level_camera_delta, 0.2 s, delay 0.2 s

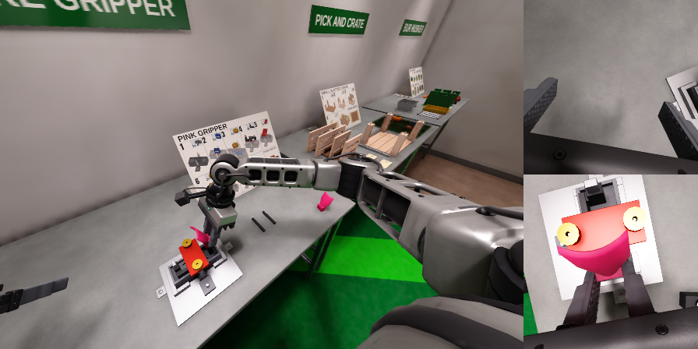R -142 428 271, -29 93 -24, -63 0 78, 25. L -426 349 121, -6 81 58, 100 0 9, 110. Base. Camera 525, 0 61 79, 100 0 0

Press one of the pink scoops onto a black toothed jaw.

R500514500500500500475 L500500500 B500500500
